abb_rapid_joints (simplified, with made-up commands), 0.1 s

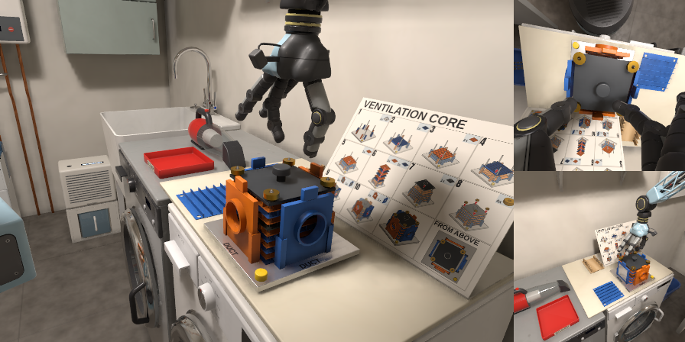R joints 36 17 18 114 -3 49 -93, 593 -177 242, 2 5 -100, 23 97 5, 61, tips 0 -52 176, 30 125 156, 0 33 178, -30 125 156. Torso joints 530. Base. Camera 92 -519 402, 71 60 -36, 65 -76 3
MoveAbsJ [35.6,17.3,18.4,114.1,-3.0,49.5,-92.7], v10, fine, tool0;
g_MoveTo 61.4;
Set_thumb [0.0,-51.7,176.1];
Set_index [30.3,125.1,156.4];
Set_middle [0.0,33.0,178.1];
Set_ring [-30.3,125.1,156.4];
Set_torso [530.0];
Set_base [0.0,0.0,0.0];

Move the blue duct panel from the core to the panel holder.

MoveAbsJ [38.1,17.5,17.3,114.6,-2.4,49.0,-94.5], v200, fine, tool0;
g_MoveTo 40.9;
Set_thumb [0.0,-40.1,176.1];
Set_index [30.3,125.0,156.5];
Set_middle [0.0,21.6,178.1];
Set_ring [-30.3,125.0,156.5];
